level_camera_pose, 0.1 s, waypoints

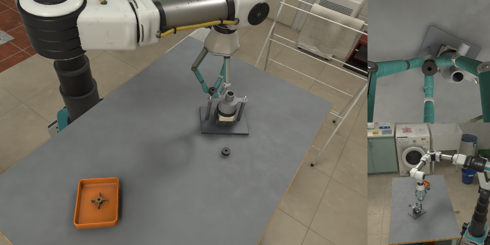R 120 568 607, 0 100 0, 99 0 -10, 19, tips 0 -15 199, 14 9 199, -14 9 199. Base. Camera 706, 5 76 65, 100 -7 0
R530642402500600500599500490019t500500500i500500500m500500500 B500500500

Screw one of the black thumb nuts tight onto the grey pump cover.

R530644402500600500598500521005t500508497i487494495m513493496
